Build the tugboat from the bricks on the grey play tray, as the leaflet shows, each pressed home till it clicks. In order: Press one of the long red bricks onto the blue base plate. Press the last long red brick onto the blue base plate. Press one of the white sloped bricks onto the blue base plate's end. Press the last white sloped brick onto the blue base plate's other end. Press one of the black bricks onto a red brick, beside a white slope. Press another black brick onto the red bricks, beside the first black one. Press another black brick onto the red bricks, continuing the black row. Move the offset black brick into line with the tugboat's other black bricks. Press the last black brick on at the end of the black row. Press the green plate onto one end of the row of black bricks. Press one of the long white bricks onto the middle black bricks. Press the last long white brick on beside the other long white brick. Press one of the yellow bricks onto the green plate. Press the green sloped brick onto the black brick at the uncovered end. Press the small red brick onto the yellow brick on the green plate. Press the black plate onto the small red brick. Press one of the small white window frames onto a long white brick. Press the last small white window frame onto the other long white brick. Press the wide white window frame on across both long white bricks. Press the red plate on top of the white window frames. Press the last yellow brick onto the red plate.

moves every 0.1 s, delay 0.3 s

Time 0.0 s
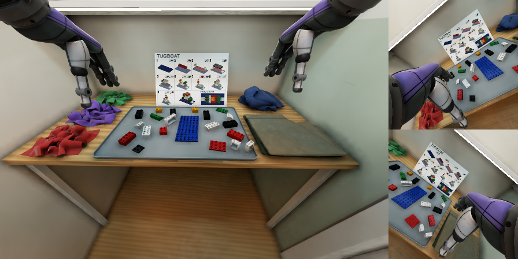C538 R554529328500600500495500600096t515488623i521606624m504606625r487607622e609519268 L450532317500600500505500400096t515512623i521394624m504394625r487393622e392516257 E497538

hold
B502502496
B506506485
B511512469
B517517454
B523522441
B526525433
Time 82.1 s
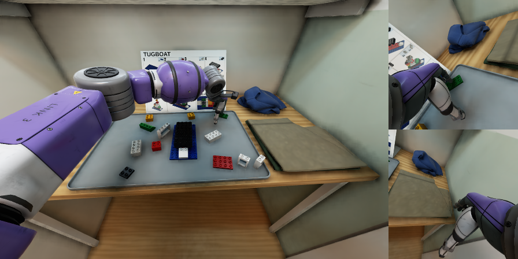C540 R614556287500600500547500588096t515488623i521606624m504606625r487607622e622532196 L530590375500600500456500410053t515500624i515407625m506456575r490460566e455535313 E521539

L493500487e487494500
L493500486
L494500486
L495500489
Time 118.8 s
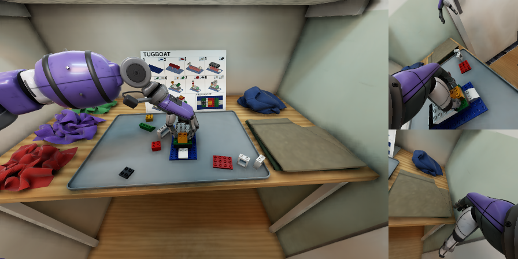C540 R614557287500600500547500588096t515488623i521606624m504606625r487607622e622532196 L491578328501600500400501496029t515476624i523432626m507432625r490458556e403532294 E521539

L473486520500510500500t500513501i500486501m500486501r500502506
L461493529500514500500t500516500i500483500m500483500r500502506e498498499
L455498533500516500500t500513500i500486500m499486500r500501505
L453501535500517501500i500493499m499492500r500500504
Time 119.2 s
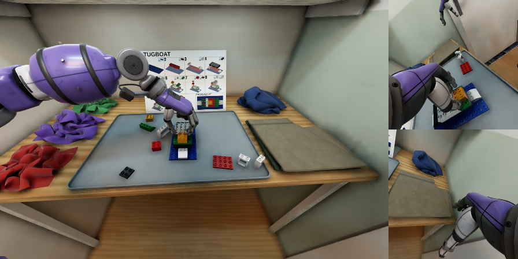C540 R614557287500600500547500588096t515488623i521606624m504606625r487607622e622532196 L489573330501600500400501499036t515479624i524428625m507428625r490458557e403531294 E521539

L453504535500517501500r500500503
L455508533500516501500t500501500
L458510531501515501500
L465512526501513501500e522500514
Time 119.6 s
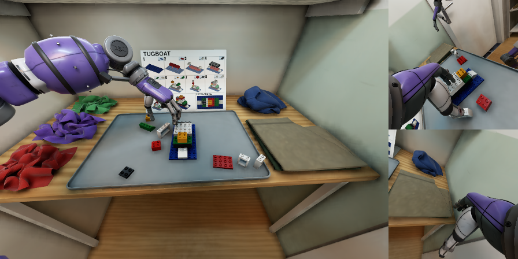C540 R614556287500600500547500588096t515488623i521606624m504606625r487607622e622532196 L471571342501600500402501521070t515496624i524410625m506410625r490460564e403531294 E521539

L472514521500510501500
L482515514500507502500
L490515508
L496508504
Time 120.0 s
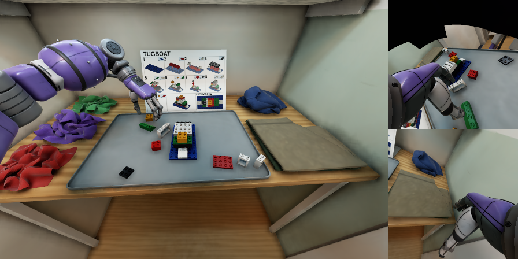C540 R614556287500600500547500588096t515488623i521606624m504606625r487607622e622532196 L454575355501600500409501541072t515497624i524411625m506410625r490460566e411533300 E521539

L499503501
hold
L500500500500501500500
hold
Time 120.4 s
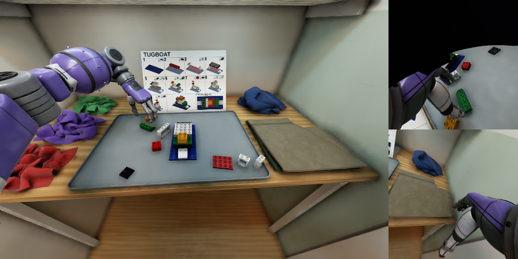C540 R614557287500600500547500588096t515488623i521606624m504606625r487607622e622532196 L449580359500600500412500547072t515497624i524411625m506410625r490460566e416535303 E521539

L500501500500500500500
hold
L500500500
L500500500
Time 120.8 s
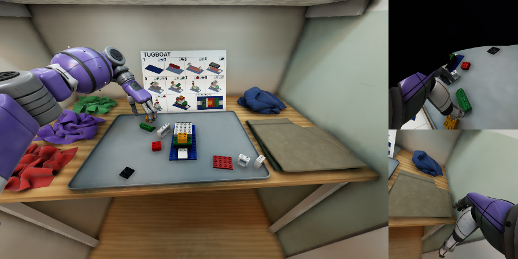C540 R614557287500600500547500588096t515488623i521606624m504606625r487607622e622532196 L449580359500600500412500547072t515497624i524411625m506410625r490460566e417535303 E521539

L500504500
L500510500
L500518500
L500523500
L500522500
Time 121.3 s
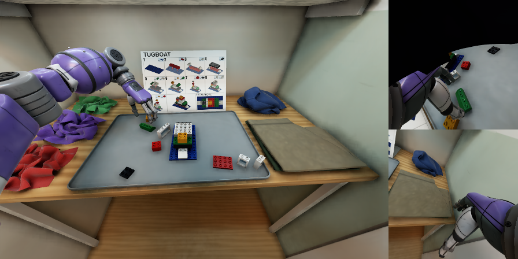C540 R614557287500600500547500588096t515488623i521606624m504606625r487607622e622532196 L449581359500600500412500547072t515497624i524411625m506410625r490460566e417535303 E521539

L500516500
L500508500
L500503500
hold
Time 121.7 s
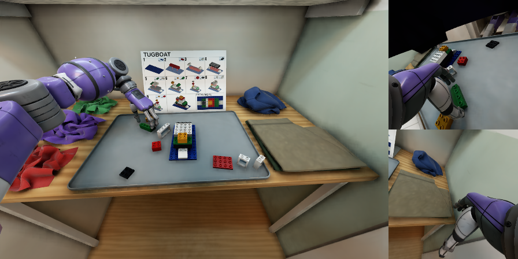C540 R614557287500600500547500588096t515488623i521606624m504606625r487607622e622532196 L449589359500600500412500547072t515497624i524411625m506410625r490460566e417539303 E521539

hold
L500501500t500494500i500507500m500505500
hold
L500501500t500494500i500507500m500505500
Lt500499500i500501500m500505500
Lm500505500
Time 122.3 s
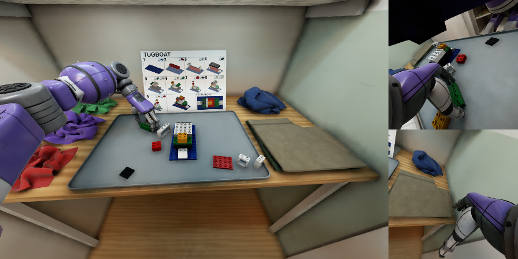C540 R614557287500600500547500588096t515488623i521606624m504606625r487607622e622532196 L449592359500600500412500547069t515496624i524412625m506411625r490460566e417540303 E521539

L500499500m501500500
L502492500500499500500t501482499i499509500m500506499r500500499
L505482499500498500500t502465495i499517499m500514497r500500497
L518473497500493500500t503455489i498523497m499521495e492486495
L532469494500488500500t503457489r500500497
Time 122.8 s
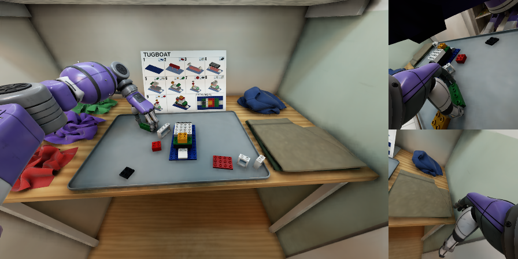C540 R614557287500600500547500588096t515488623i521606624m504606625r487607622e622532196 L449592359500600500412500547062t515493624i524416625m506417625r490460566e417540303 E521539

L545469491500484500500t504456488i498524496m499522495r500500497
L552471490500482500500
L555476490500480499500m500522494r500500497e498489499
L555480490500480499500e502487500
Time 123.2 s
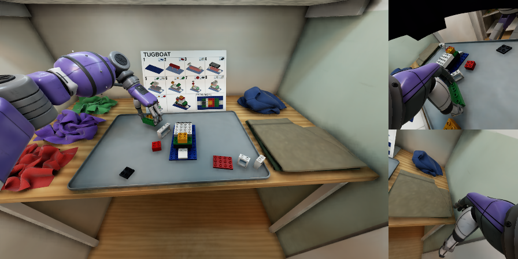C540 R614557287500600500547500588096t515488623i521606624m504606625r487607622e622532196 L456582358500600500408500538057t515489625i523417625m506417625r490460563e414535302 E521539

L550489490500482499500r500499497
L542496492500485499500
L526507495500490499500
L514510498500495499500r500499499
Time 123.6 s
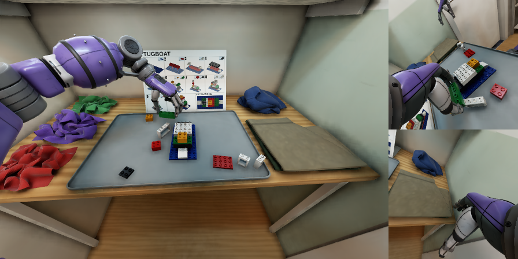C540 R614556287500600500547500588096t515488623i521606624m504606625r487607622e622532196 L478571354499600500401499512057t515489625i523417625m506417625r490460559e413530301 E521539

L504509500
L501504500
Lr499499499
hold
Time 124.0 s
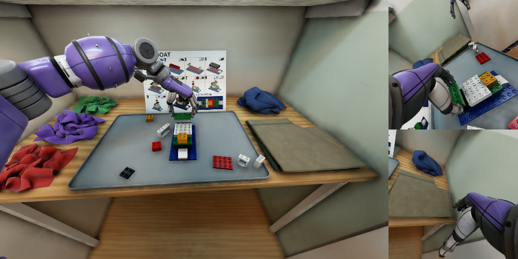C540 R614557287500600500547500588096t515488623i521606624m504606625r487607622e622532196 L490572352500600500400500497057t515489625i523417625m506417625r490459557e415530302 E521539

L500501500
L500505500499500500500
L500509500498500500500
L499512499
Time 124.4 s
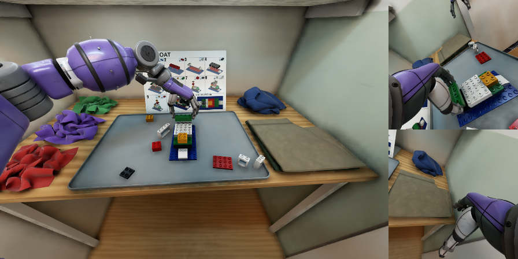C540 R614557287500600500547500588096t515488623i521606624m504606625r487607622e622532196 L491574352500600500400500496057t515489625i523417625m506417625r489457556e415531302 E521539

L500512499499500500500
L500510499
L500507500
hold
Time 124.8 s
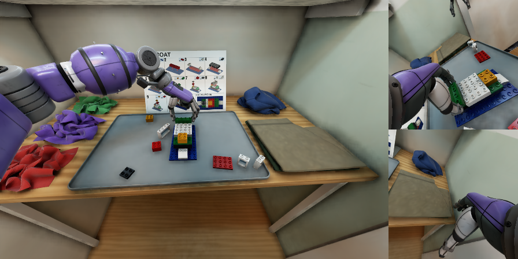C540 R614557287500600500547500588096t515488623i521606624m504606625r487607622e622532196 L491578351500600498400500496057t515489625i523417625m506417625r489457556e415532302 E521539

hold
hold
L500503500
L500505500
L500506500
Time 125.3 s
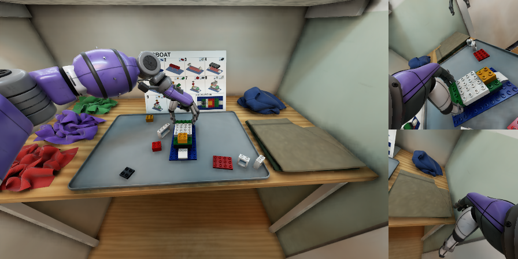C540 R614557287500600500547500588096t515488623i521606624m504606625r487607622e622532196 L491580351500600498400500496057t515489625i523417625m507417625r489457556e415534302 E521539

L500507500
hold
hold
L500503500t501477497i499512499m499511498
L500500500t500499500i500500501m500501500
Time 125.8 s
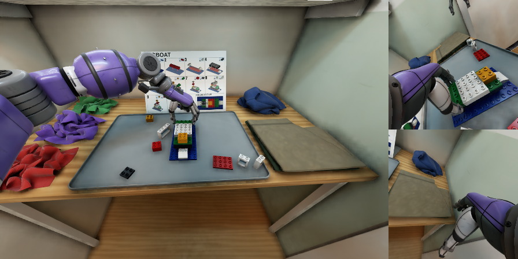C540 R614557287500600500547500588096t515488623i521606624m504606625r487607622e622532197 L491580351500600498400500496057t515490625i523418625m507417625r489457556e415534303 E521539

L500500500t500501500i500499500m500499500
L499498500t500501500i500498500m500499500
L499491500t500501500m500498500e500493500
L502482500t500502500i500498500m500498500
L515482501501500498500t500508499i500492500m500492500r500501504
L528487502502500496500t500505500i500494500m500494500r500501505
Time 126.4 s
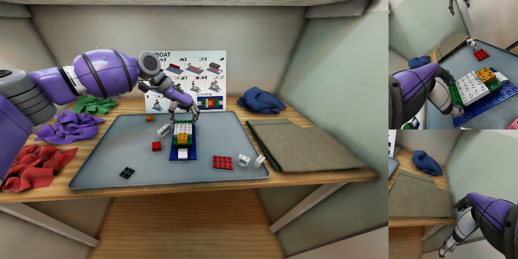C540 R614557287500600500547500588096t515488623i521606624m504606625r487607622e622532196 L491580351500600498400500496062t515492625i524416626m506415625r489457556e415534302 E521539

L528497501502500496500i500497500m500497500r501501505
L520502501501500497500t500499500i500501500m500501500r501501505
L510506500501500498500r500501505
L503508500r500501504
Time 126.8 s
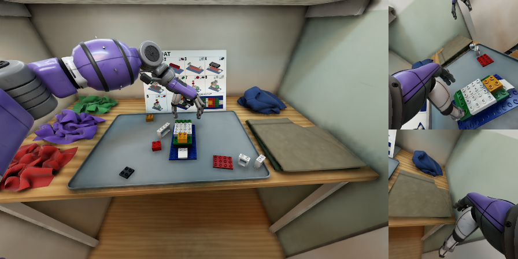C540 R614556287500600500547500588096t515488623i521606624m504606625r487607622e622532196 L496573351503600499400503496074t515498624i524409626m506409625r489458559e418530304 E521539

L500511500t500499500
L500513500
L500515500
L499520500e498505499
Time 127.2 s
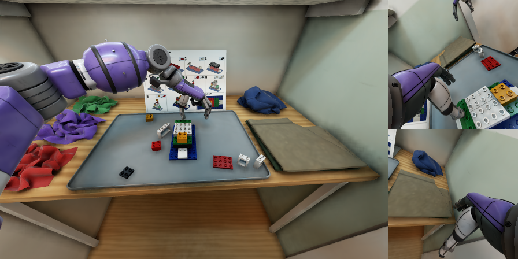C540 R614556287500600500547500588096t515488623i521606624m504606625r487607622e622532196 L502575352506600500400506496072t515497624i524410626m506410625r490459565e420532305 E521539

L499519500t501497501
L498518500
Lt502496501
hold
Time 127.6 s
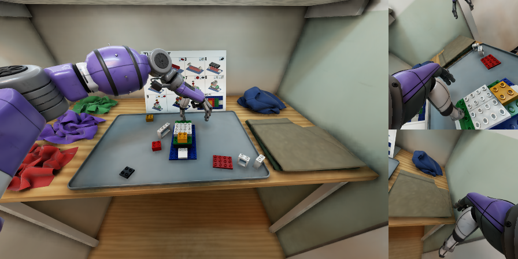C540 R614556287500600500547500588096t515488623i521606624m504606625r487607622e622532197 L502577352505600501400505496074t514499624i524410626m506410625r490460566e421532306 E521539

Lt502495501
hold
L498515500t503495501
L498505500
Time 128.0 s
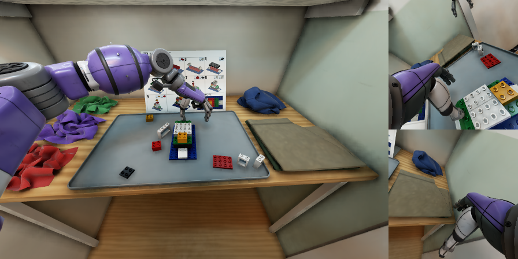C540 R614556287500600500547500588096t515488623i521606624m504606625r487607622e622532197 L502577352503600501400503496073t514498624i524410626m506410625r490460566e421531306 E521539

L498495500t503495501
L496487498
L493482495500499497500t502497501
L480484488500497499500t499501500
L466488480500495501500t498503500e464493479
L455493473500493502500t498503499e456495471
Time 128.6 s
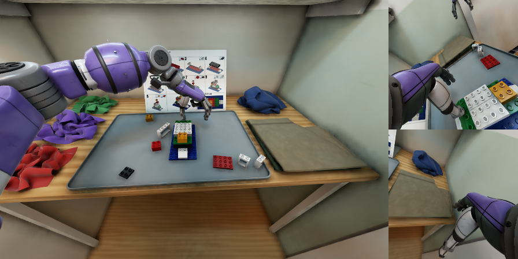C540 R614556287500600500547500588096t515488623i521606624m504606625r487607622e622532196 L501575351504600500400504496069t516494625i524410626m506410625r490460566e420531305 E521539

L452498470499492502500
L452504471499492502500
L453510472499493502500
L462517478499495502500
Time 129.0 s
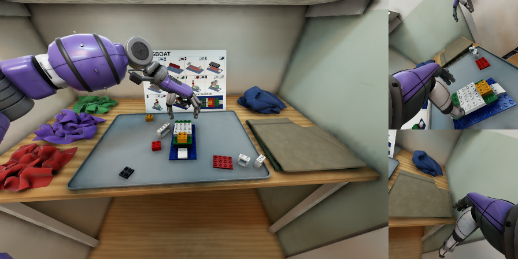C540 R614556287500600500547500588096t515488623i521606624m504606625r487607622e622532196 L489570344503600501401504490071t515496625i524410626m506410625r490460566e407529297 E521539

L473521484499496502500
L485521491
L493517496
L498510499
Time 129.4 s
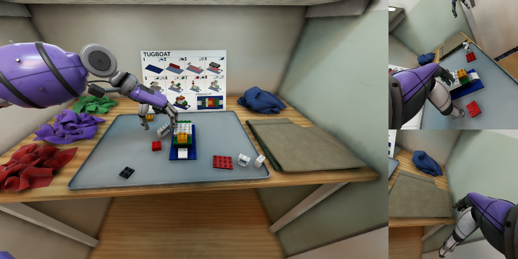C540 R614556287500600500547500588096t515488623i521606624m504606625r487607622e622532196 L470573333501600501402501480071t515496624i524410626m506410625r490460566e391533281 E521539

hold
hold
hold
L500501500t500494500i500504500m500506500
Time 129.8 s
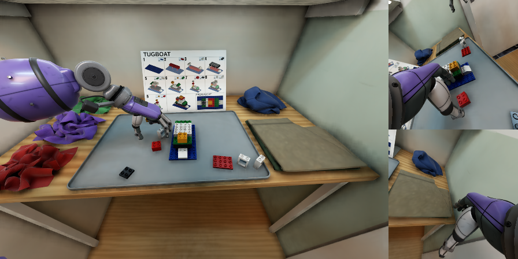C540 R614556287500600500547500588096t515488623i521606624m504606625r487607622e622532196 L466580330500600500402500478071t515496624i524410626m506410625r490460566e388535277 E521539

L500502500t500488500i500510500m500511500
L500503500t500487500i500510500m500512500
L500503500t500489500i500510500m500510500
L500503500t500497500i500505500m500505500
Lt500498500i500505500m500503500
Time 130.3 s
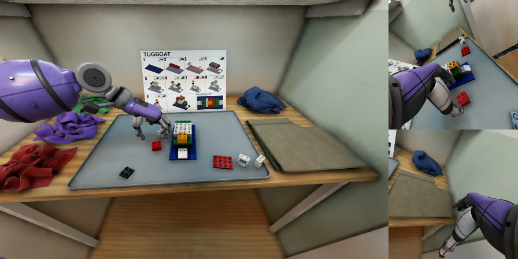C540 R614556287500600500547500588096t515488623i521606624m504606625r487607622e622532196 L466581330500600500402500478056t515488624i524417626m506418625r490460566e388535277 E521539

L500502500m500502500
Lt501490499i500506499m500506499r500500498
L500502500t500499500i500502500m500501500r500500501
Li500499500m500499500r500500501
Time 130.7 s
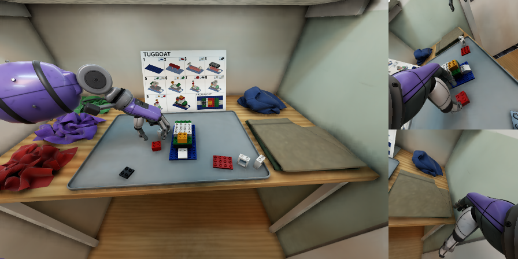C540 R614556287500600500547500588096t515488623i521606624m504606625r487607622e622532196 L466582330500600500402500478042t515482624i524425626m506425625r490460566e388535277 E521539

Li500498500
L500502500
L500512500
L500521500
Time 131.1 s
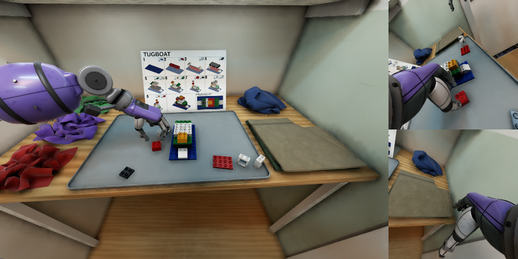C540 R614556287500600500547500588096t515488623i521606624m504606625r487607622e622532196 L466582330500600500402500478038t515480624i524427626m506427625r490460566e388535277 E521539

L500522500
L500516500
L500509499
hold
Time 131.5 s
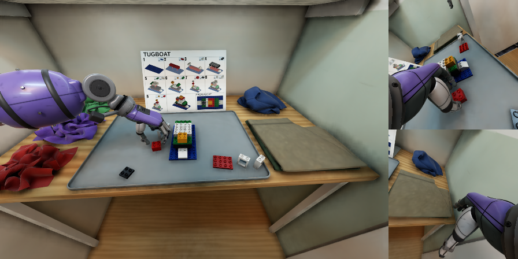C540 R614556287500600500547500588096t515488623i521606624m504606625r487607622e622532196 L466588330500600500402500478040t515481624i524426625m506426625r490460566e388536277 E521539

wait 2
L500501501t500494500i500505500m500505500
hold
L500501500499499500500i500505500m500505500
Lt500496500i500505500m500505500
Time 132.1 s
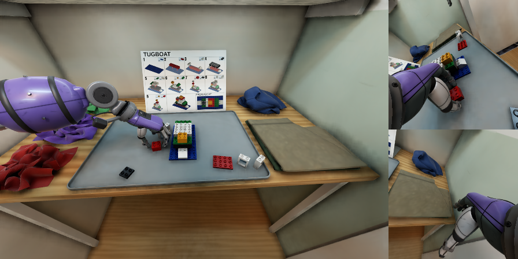C540 R614556287500600500547500588096t515488623i521606624m504606625r487607622e622532196 L466591330500600500402500478040t515481624i524426625m506426625r490460566e388537277 E521539

L500500500500500500500t500501500i500505500m500501500
L500499500t501486497i499506499m500506498r500500499
L501491500t503470490i498513496m499513495r500500497
L504480500500501500500t505458482i498518493m499518492
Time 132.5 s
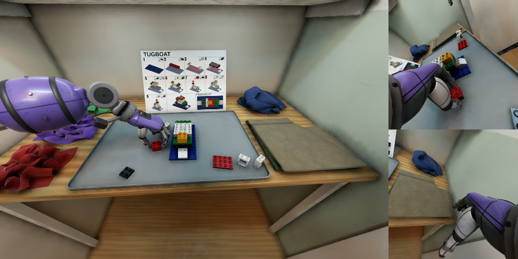C540 R614556287500600500547500588096t515488623i521606624m504606625r487607622e622532196 L466592330500600500403500477029t515476624i524431626m506431625r490460566e388537277 E521539

L514466499500503500500t505461482i498519492r500500497
L526457497500506500500t505460482i497522492m499521491r500500497e513487518
Re500499499 L537454497500508500500e521482526
Re501500500 L542459497500509500500r500500497e527481529
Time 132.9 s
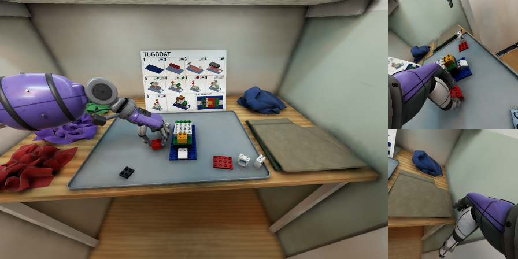C540 R614556287500600500547500588096t515488623i521606624m504606625r487607622e622532196 L467588330500600500402500478026t515473624i523433625m506433625r490460564e389536278 E521539

L542474496500509500500
L537490496500509500500m501519491r500499497
L523504498
L511512499500502500500
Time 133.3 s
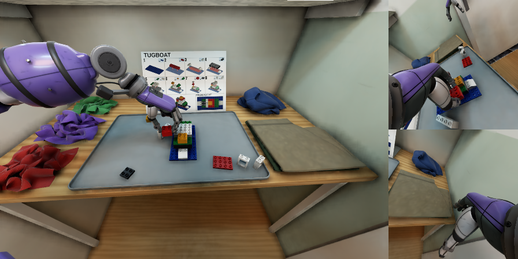C540 R614557287500600500547500588096t515488623i521606624m504606625r487607622e622533197 L481571329500600500401500488025t516473624i522433625m505433625r490460560e396531287 E521539

L502511500t503460482r500499498
hold
hold
hold
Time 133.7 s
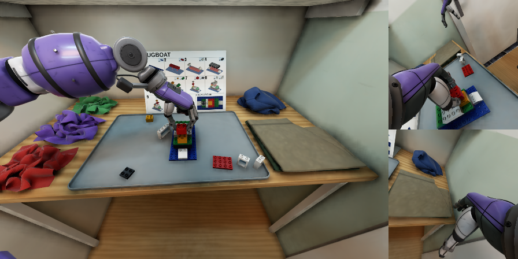C540 R614557287500600500547500588096t515488623i521606624m504606625r487607622e622533196 L491570328499600500400499496025t516473624i522433625m506433625r490459558e403529294 E521539

L500503500499502500500
L499506500498503500500
L499507500
L500505500
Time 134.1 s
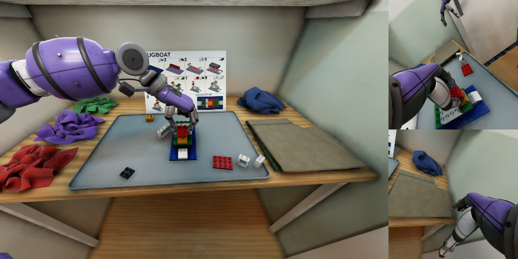C540 R614557287500600500547500588096t515488623i521606624m504606625r487607622e622533197 L491571328499600500400499496025t515473624i522433625m507433625r490458556e404530294 E521539

L500503500
hold
hold
L500504500
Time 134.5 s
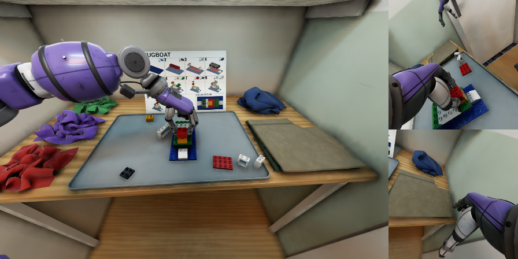C540 R614557287500600500547500588096t515488623i521606624m504606625r487607622e622533196 L491574328500600498400499499025t515473624i522433625m507433625r490458556e404531294 E521539

L500508500
L500512500
L500515500t503460481i499520493m499519492r500499500
L499513500t505460481i499521493
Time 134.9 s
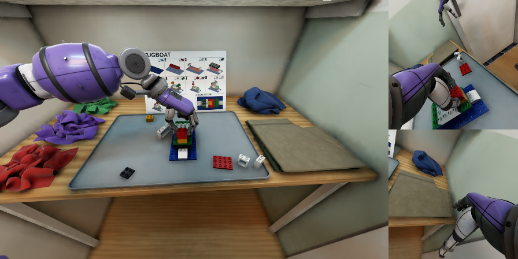C540 R614557287500600500547500588096t515488623i521606624m504606625r487607622e622533197 L491574328500600499400500499025t515473624i522433625m507433625r490458556e404531295 E521539

hold
hold
hold
L499506499t503468488i497515495m499514494
L499500499t501489498i499505499m499505499e501496501
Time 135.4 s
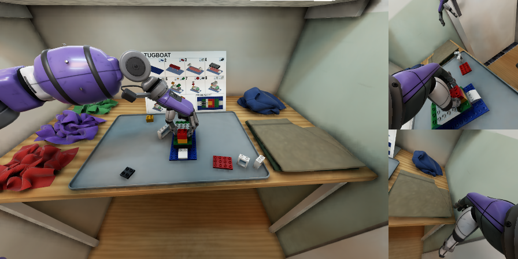C540 R614557288500600500547500588096t515488623i521606624m504606625r487607622e622533197 L491575329500600499400500499025t516474624i525434625m507434624r490457556e404532295 E521539

L500500499t500501500i501500500m499500500
L500499499t500501500i501499500m500499500
L499492499t500501500i500498500m501499500
L498485499t500501500i500498500m501498500
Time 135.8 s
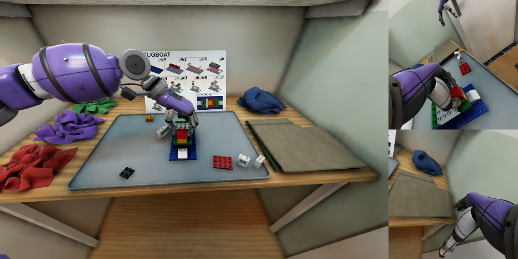C540 R614557287500600500547500588096t515488623i521606624m504606625r487607622e622533196 L491575328500600499400500499026t516474624i524433625m507433625r490457556e404531294 E521539

L489479494500503500500t500506500i500495500m500495500r500501501
L478480488500506500500t500505500i499495500m500494500r500501505
L472487484500508500500t499503500i499497500m499496500r500503506
L473498485500507500500i499499500r500502507
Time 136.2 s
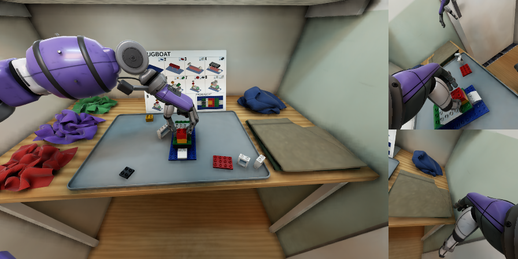C540 R614556287500600500547500588096t515488623i521606624m504606625r487607622e622532197 L491570327500600498400500499031t516477624i525430625m507431625r490457556e404529294 E521539

L481507489500505500500r500501505
L490510494500503500500
L497508498r500500502
hold
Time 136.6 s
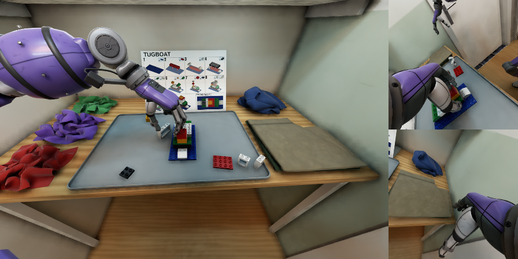C540 R614557287500600500547500588096t515488623i521606624m504606625r487607622e622532197 L481566322500600499400500508040t515481624i524426625m506426625r490460562e397530288 E521539

L500501500
hold
hold
Lt500503501i499495501m500504498
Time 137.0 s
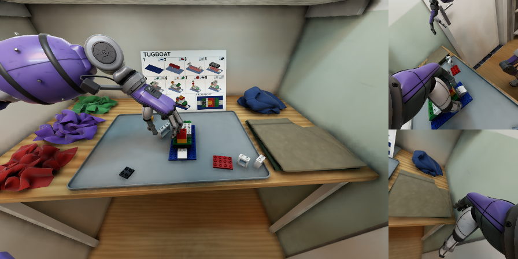C540 R614557287500600500547500588096t515488623i521606624m504606625r487607622e622532196 L478569320500600499401500511040t515481624i524426625m506426625r490460566e395531286 E521539

Lt500512502i497485502m499517488
Lt500523500i495475500m499529468
Lt500526498i494477498m500524459
Lt500519497i494484496m501512465
Lt500510498m501502481
hold
